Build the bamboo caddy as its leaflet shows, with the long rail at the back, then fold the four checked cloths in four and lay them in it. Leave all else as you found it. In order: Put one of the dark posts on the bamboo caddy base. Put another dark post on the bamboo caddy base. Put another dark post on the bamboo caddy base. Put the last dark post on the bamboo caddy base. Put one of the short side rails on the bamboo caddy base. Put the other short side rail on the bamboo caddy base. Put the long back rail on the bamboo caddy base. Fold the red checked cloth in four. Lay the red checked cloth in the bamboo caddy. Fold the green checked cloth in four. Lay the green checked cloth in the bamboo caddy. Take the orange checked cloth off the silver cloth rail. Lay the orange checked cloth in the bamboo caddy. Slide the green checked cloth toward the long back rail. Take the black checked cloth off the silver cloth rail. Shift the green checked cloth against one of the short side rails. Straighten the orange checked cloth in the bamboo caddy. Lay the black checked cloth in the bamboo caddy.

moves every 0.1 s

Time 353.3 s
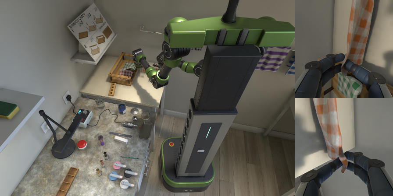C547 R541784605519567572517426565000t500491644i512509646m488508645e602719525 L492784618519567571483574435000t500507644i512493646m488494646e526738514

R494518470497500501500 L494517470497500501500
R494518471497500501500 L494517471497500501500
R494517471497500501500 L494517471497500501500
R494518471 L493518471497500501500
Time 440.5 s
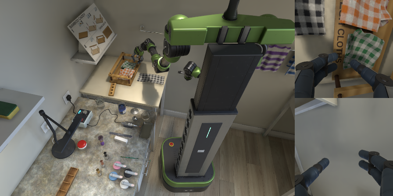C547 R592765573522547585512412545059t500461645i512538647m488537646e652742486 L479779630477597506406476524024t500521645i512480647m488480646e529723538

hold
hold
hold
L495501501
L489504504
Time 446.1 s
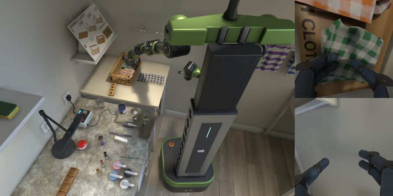C547 R592765573522547585512412545059t500461645i512538647m488537646e652742486 L463794636477597506406476524024t500521645i512480646m488480647e517697560

hold
Li500499501m500498501
hold
hold
Lm500499500
L502499498i500499500
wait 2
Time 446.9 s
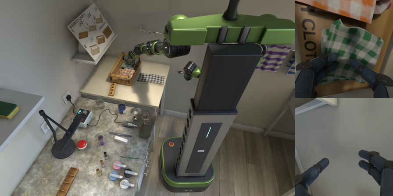C547 R592765573522547585512412545059t500461645i512538647m488537646e652742486 L463794636477597506406476524024t500521645i512480647m488480647e517698559

L502498498i500499500
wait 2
L502494499e505520487
L503488498t500501500i500498500m500498500e508531480
L503480494495501501500e509531479
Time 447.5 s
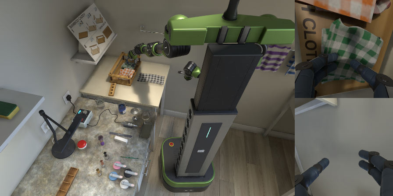C547 R592766573522547585512412545059t500461645i512538647m488537646e652742486 L463793637477597506406476524025t500521645i512479647m488479647e518702557

L504473490492501500500
L506471488497499497500t500501500
L509471489506496493500
L510472490514493490500
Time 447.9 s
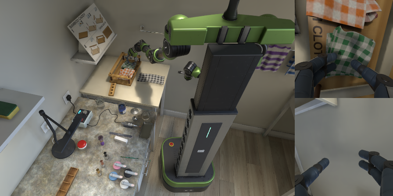C547 R592766573522547585512412545059t500461645i512538647m488537646e652742486 L465786634479598503405479524027t500522645i512478646m488478647e521712549

L511471492519492489500m500501500
L505469502527485487500
L496467515537475485500m500501500
L486464526545466482500m500499500
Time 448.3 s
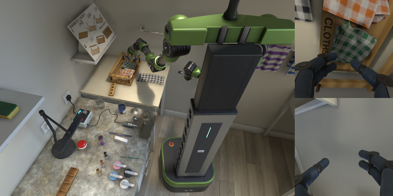C547 R592765573522547585512412545059t500461645i512538647m488537646e652742486 L467777634489596526401487506027t500523645i512478646m488479647e522722538

L480462531549461480500t500501500
L480462530550459477500
L483462528550459475500
L485464524550459472500
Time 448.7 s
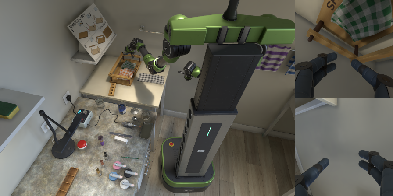C547 R592766573522547585512412545059t500461645i512538647m488537646e652742486 L461766645489573567408518465028t500524645i512478646m488478647e520723535

L487466519549459470500i500499500
L485469511547458468500
L483472505546458467500
L480476497544457465500
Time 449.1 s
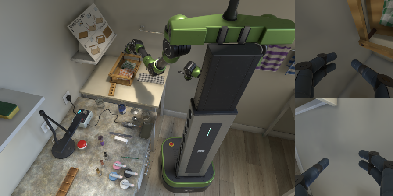C547 R592765573522547585512412545059t500461645i512538647m488537646e652742486 L456755651472538588441566453029t500524645i512477647m488478647e520725532

L479482491542457464500t500501500i500499500m500499500
L478488485541457463500
L478493480539456462500
L479500476538456461500
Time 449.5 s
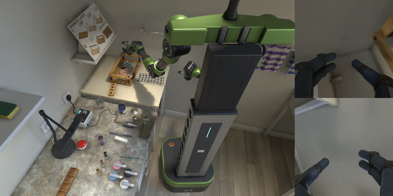C547 R592765573522547585512412545059t500461645i512538647m488537646e652742486 L449750648442517580492596474031t500524645i512477647m488477647e520727530

L480505474536455459500t500501500i500499500m500499500
L484513472534455458500
L488519471533455457500
L494526471530455456500
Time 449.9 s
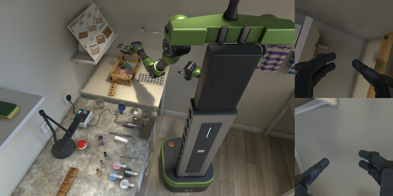C547 R592765573522547585512412545059t500461645i512538647m488537646e652742486 L442753639418523553537591518032t500525645i512476647m488476647e520727529

L500531472529455455500
L508535475526454454500
L516538478525454453500t500501500i500499500m500499500
L525540482523454452500
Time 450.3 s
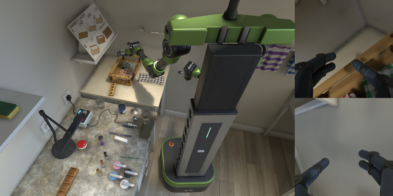C547 R592765573522547585512412545059t500461645i512538647m488537646e652742486 L442763632416548526553561559032t500525645i512476647m488476647e519726530

L532539486521454451500
L539535491519454450500
L544532496517454449500
L546525501515457451500
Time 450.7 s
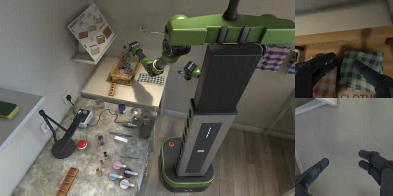C547 R592765573522547585512412545059t500461645i512538647m488537646e652742486 L454777627449586504531515594034t500526645i512475647m488475647e518725532

L546518505512460455500m500499500
L540510508510467462500
L533505508507473469500
L523502506505482478500
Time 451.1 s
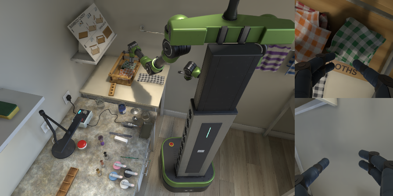C547 R592765573522547585512412545059t500461645i512538647m488537646e652742486 L466782629486599502499498600034t500526645i512475647m488474647e516723534

hold
hold
hold
L502499499500499500500
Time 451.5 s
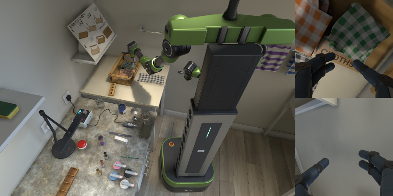C547 R592765573522547585512412545059t500461645i512538647m488537646e652742486 L471783630500600505486496599035t500526645i512475647m488474647e515722534

hold
hold
hold
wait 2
L501503499500501500500t500501500i500499500
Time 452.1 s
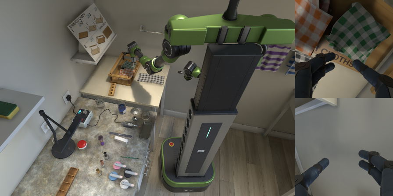C547 R592765573522547585512412545059t500461645i512538647m488537646e652742486 L471783630500600504486496599035t500526645i512475647m488474647e515722534

L501508499t500502500i500498500m500499500
L502515499499502500500
L503520498499502500500
L503524497499502500500
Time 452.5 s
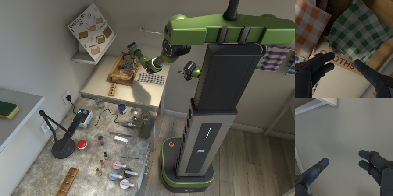C547 R592765573522547585512412545059t500461645i512538647m488537646e652742486 L471787630500600504487496599038t500528645i512473647m488474647e515721535

L502524495
L500520495500501500500
L500515495
L500508496
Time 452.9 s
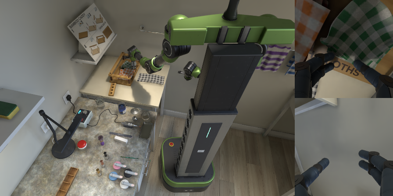C547 R592765573522547585512412545059t500461645i512538647m488537646e652742486 L471794629501600503489497599038t500528645i512473647m488473647e514721535

hold
hold
hold
L501499499
L501500499
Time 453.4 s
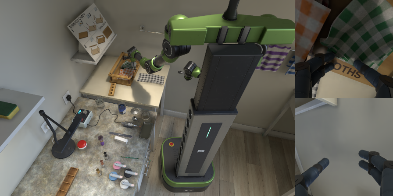C547 R592765573522547585512412545059t500461645i512538647m488537646e652742486 L471795628501600503489497599038t500528645i512473647m488473647e514721535

hold
hold
hold
L501500499
hold
hold
L501500499
hold
L501501499
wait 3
L501500499500501500500t500502500i500498500m500498500
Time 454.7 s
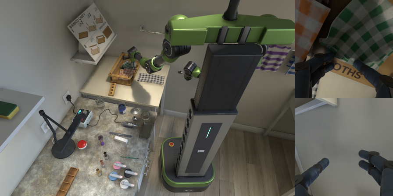C547 R592765573522547585512412545059t500461645i512538647m488537646e652742486 L471796628500600503489497599038t500528645i512473646m488473647e514721536

L501500500500503500500i500497500
L502500501500504500500t500505500i500495500m500496499
L502500501500505500500m500497500
L502500501500505500500t500507501i500493501m500496500
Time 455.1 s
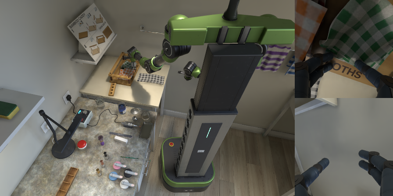C547 R592765573522547585512412545059t500461645i512538647m488537646e652742486 L471796629501600503491497600043t500531645i512471646m488471646e514720536

L502500501499505500500
L502500501499504500500t500507500i500492501m500496500
L502501501499504500500i500492500
L502501501500503500500
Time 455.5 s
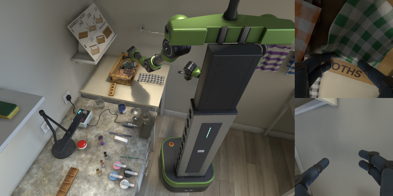C547 R592765573522547585512412545059t500461645i512538647m488537646e652742486 L472796630500600502497498600054t500537645i512466646m488466647e513719538

Li500494500
Li500497500m500501500
Lt500496499i500503500m500504499
Lt500491499i500507500m500507499
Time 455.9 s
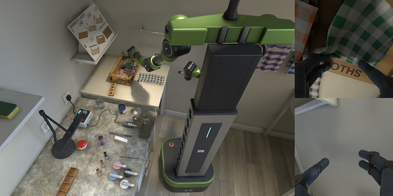C547 R592765573522547585512412545059t500461645i512538647m488537646e652742486 L472796630500600502498498600055t500538645i512464646m488467646e513718538

Lt500488498i500509499m500508498
Lt500492499m500506499
Lt500496500i500506500m500504500
hold
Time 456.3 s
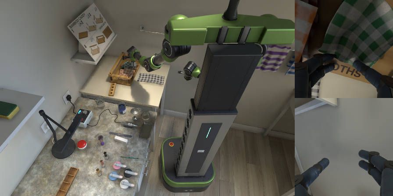C547 R592765573522547585512412545059t500461645i512538647m488537646e652742486 L472796630501600502498498600037t500528644i512472645m488475645e513718538

Lt500500501i500502501
Lm500500501
Lt500501501i500500501m500499501
L502500500500501500500t500504501i500496501m500495501
L502500501t500508501i500492501m500490501
Lt500510500i500489500m500488500
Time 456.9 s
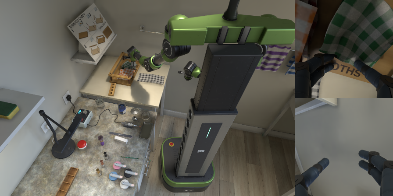C547 R592765573522547585512412545059t500461645i512538647m488537646e652742486 L472796630501600502499498600042t500531645i512471646m488471647e513718538

L501500501500501500500t500508500i500491500m500493500
L501500501500502500500t500509500i500489500m500494500
L501500501t500508500i500491500
Li500492501
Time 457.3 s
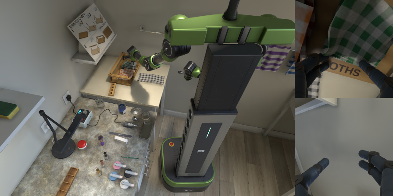C547 R592765573522547585512412545059t500461645i512538647m488537646e652742486 L472796631501600502501498600062t500541645i512462646m488462647e512717539

Li500493501
hold
Lt500501501
Lt500498500i500501500m500502499
Lt500493500i500505500m500505500
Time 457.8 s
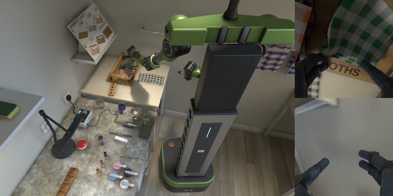C547 R592765573522547585512412545059t500461645i512538647m488537646e652742486 L472796631501600502501498600065t500543645i512459646m488462647e512717539

L502499498m500504500
L504496498t500498500i500502500m500500501
L510490497m500497500
L518482495501501500500i500499500
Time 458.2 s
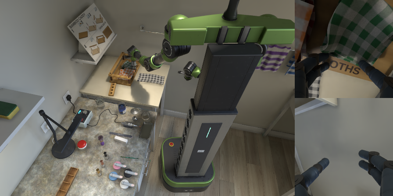C547 R592766573522547585512412545059t500461645i512538647m488537646e652742486 L473795631501600502501498600059t500539645i512462646m488463647e513718539

L518472494502502500500t500499500i500501500m500500499
L512463493505504499500m500501500
L500461490507505499500
L489465485508506498500t500494500i500504500m500504500
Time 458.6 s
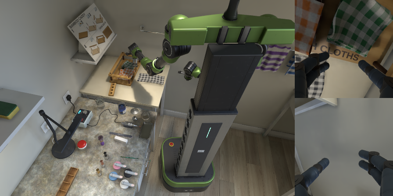C547 R592765573522547585512412545059t500461645i512538647m488537646e652742486 L476784629501600507505493600058t500538645i512463646m488464647e516724532

L480473480508506498500t500495500i500505500m500505500
L474482475508504498500t500499500i500501500m500501500
L473489473507503498500t500496500i500504500m500504500
L474493474506502499500t500497500
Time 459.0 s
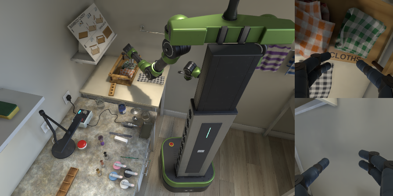C547 R592765573522547585512412545059t500461645i512538647m488537646e652742486 L469779623504599515509485599050t500534645i512466646m488467647e515727526

L477496477505502499500t500496500i500505500m500504500
L481496481504502499500t500496500m500503500
L487498486503501499500t500499500
L493498491m500501500
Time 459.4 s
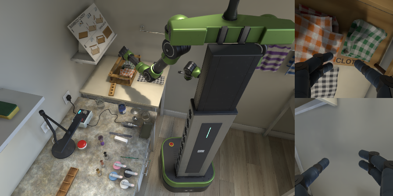C547 R592765573522547585512412545059t500461645i512538647m488537646e652742486 L463778617505598519511480597042t500530645i512470647m488471647e512728522

hold
hold
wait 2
L501502499499500501500t500498500i500502500m500502500
L502506499t500494499i500504499m500504499
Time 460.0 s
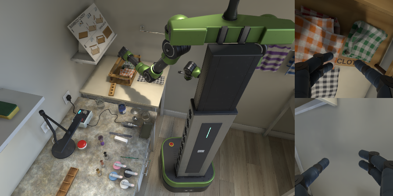C547 R592765573522547585512412545059t500461645i512538647m488537646e652742486 L462778616506598520511480597042t500530645i512471647m488471647e512729521

L503510499498500501500t500499500i500501500m500501500
L504514498497500501500t500496499i500504499m500504499
L505516498496500501500t500498501i500502501m500502501
L505517498496501501500t500496500i500504500m500504500
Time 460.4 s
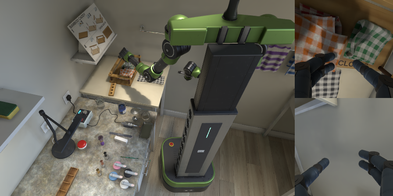C547 R592765573522547585512412545059t500461645i512538647m488537646e652742486 L463782616505598517511482598035t500526645i512474646m488474646e513728522

L505517498496501501500t500496501i500504501m500504501
L504517498497500502500t500495500i500505500m500505500
L503514498497500502500t500499500i500501500m500501500
L503511498t500495499i500504499m500504499
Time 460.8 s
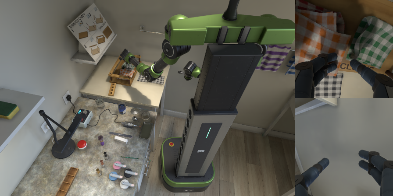C547 R592765573522547585512412545059t500461645i512538647m488537646e652742486 L464788615503599513511487598025t500521645i512479647m488479647e513728522

Lt500499500i500502500m500502500
Lt500497499i500503499m500503499
Lt500501500i500501500m500501500
hold
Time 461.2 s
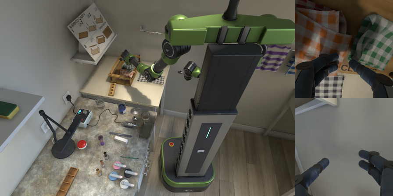C547 R592765573522547585512412545059t500461645i512538647m488537646e652742486 L464790615503599512512488599020t500519645i512481646m488481646e513728523

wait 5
L500498499
L499498500
L497498500
L495498500500500499500
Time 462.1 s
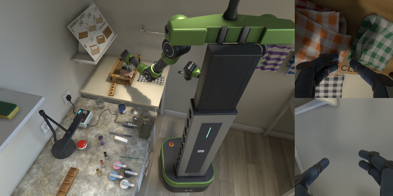C547 R592765573522547585512412545059t500461645i512538647m488537646e652742486 L464790615503599512512488599021t500520645i512481646m488481646e513728523

L494498499
L493499499
L494499499
hold
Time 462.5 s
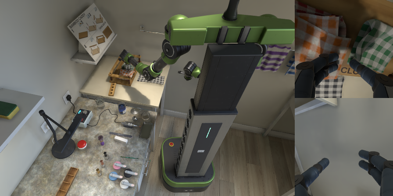C547 R592765573522547585512412545059t500461645i512538647m488537646e652742486 L462789615504599512512488599021t500520645i512481646m488481646e511727524

hold
hold
Lm500499500
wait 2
L500500499
L500502499
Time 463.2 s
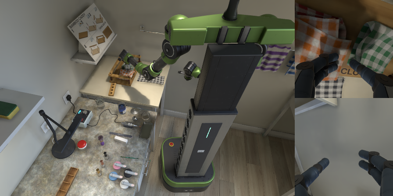C547 R592765573522547585512412545059t500461645i512538647m488537646e652742486 L461790615504599512512488599022t500520645i512481646m488481646e511726524

L499504500
L499505500
L497504500
L495503500
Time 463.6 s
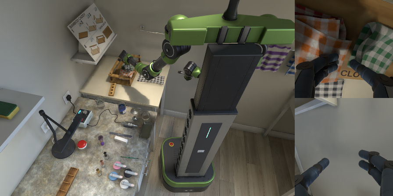C547 R592765573522547585512412545059t500461645i512538647m488537646e652742486 L460791616504599512512488599022t500520645i512481646m488481646e510726525

L493502500
L493501500
L494500500
L495499500
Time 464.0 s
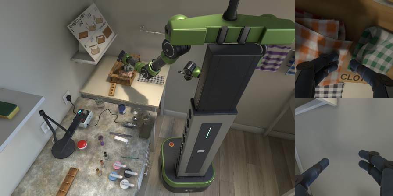C547 R592765573522547585512412545059t500461645i512538647m488537646e652742486 L458792616504599512512488599022t500520645i512481646m488481646e508724526

Li500499501
hold
hold
hold
L503480499
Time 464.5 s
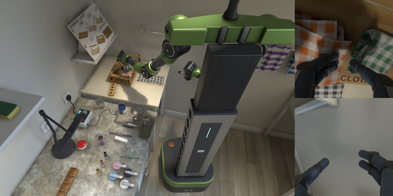C547 R592765573522547585512412545059t500461645i512538647m488537646e652742486 L457792616504599512512488599022t500520645i512481647m488481646e508724526

L503463499500501502500t500502501i500498500m500498501
L499456496498510514500
L493460493495522528500t500502500m500498500
L489470496493534540500
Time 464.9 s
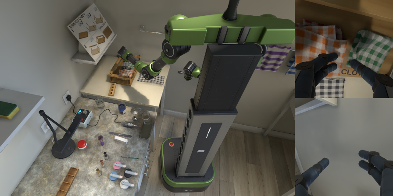C547 R592765573522547585512412545059t500461645i512538647m488537646e652742486 L456782615493599510521491597025t500522646i512479647m488479647e511726525

L487476504493541546500t500502500i500499500m500498500
L489479514494546547500m500499500
L492479521494548546500t500502500i500498500m500498500
L499479526493550545500
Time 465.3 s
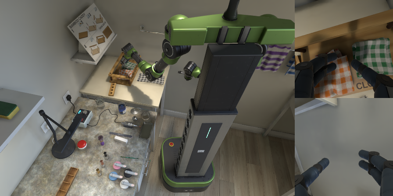C547 R592765573522547585512412545059t500461645i512538647m488537646e652742486 L451774618453587517560518578029t500523646i512478647m488478647e516729524

L505479528492550545500t500502500i500498500m500498500
L513479529490551544500
L520480528489552543500t500502500i500498500m500498500
L527483525486552542500m500499500
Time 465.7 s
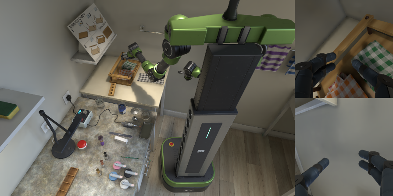C547 R592765573522547585512412545059t500461645i512538647m488537646e652742486 L452769627434564538575552542032t500525646i512476647m488476647e520730523

L534487523485553541500t500502500i500498500m500498500
L539492520483553540500
L545498517482553539500t500502500i500498500m500498500
L549504512480553537500t500501500
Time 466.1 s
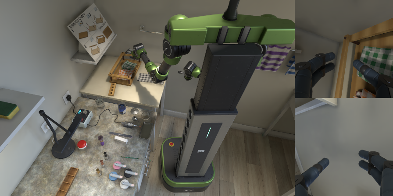C547 R592765573522547585512412545059t500461645i512538647m488537646e652742486 L462764635440544566554584493036t500527646i512474647m488474647e525732521

L553509508479554536500t500502500i500498500m500498500
L555514501477554534500t500501500
L556519495475555533500t500502500i500498500m500498500
L557523488474555532500
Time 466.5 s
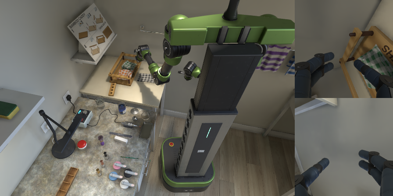C547 R592765573522547585512412545059t500461645i512538647m488537646e652742486 L479767638467543584504589455040t500529646i512472647m488472647e529734518

L556526482472555530500t500502500i500498500m500498500
L554528475471554529500
L550530467470554528500t500502500i500498500m500498500
L545530460469554527500
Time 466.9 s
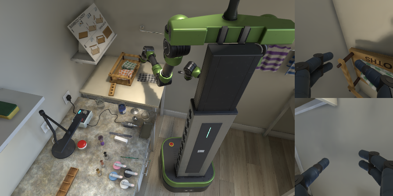C547 R592765573522547585512412545059t500461645i512538647m488537646e652742486 L498777631502566575441562448044t500531646i512470647m488470647e533736516

L540528455467553526500t500502500i500498500m500498500
L534526449465553526500
L528522446464551525500t500502500i500498499m500498500
L520517445465548523500
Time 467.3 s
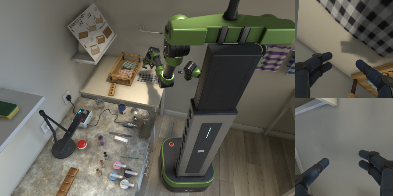C547 R592765573522547585512412545059t500461645i512538647m488537646e652742486 L509786618514587547409530472047t500533646i512469647m488469647e537737512

L514512449467542520500
L508506457472535516500i500499500
L504503466478527513500
L502501478485517508500
